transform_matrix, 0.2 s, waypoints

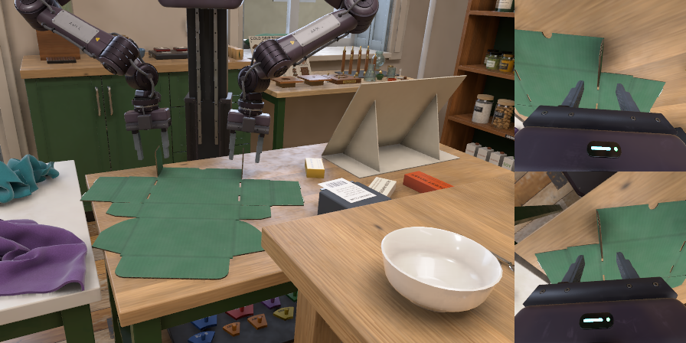R 329 -108 72, 9 10 -99, -1 99 10, 60. L 328 140 72, 9 -10 -99, 1 100 -10, 60. Base. Camera 1432 162 484, -92 1 -38, 0 100 3
right matrix: -0.996 -0.011 0.091 0.329 -0.002 0.995 0.100 -0.108 -0.092 0.100 -0.991 0.072; gripper: 0.060
left matrix: -0.996 0.007 0.089 0.328 -0.002 0.995 -0.099 0.140 -0.089 -0.099 -0.991 0.072; gripper: 0.060
base: 0.000 0.000 0.000

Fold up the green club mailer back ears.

right matrix: -0.995 -0.015 0.100 0.422 -0.003 0.992 0.125 -0.141 -0.101 0.124 -0.987 0.054
left matrix: -0.995 0.006 0.100 0.421 -0.006 0.993 -0.120 0.174 -0.100 -0.120 -0.988 0.054
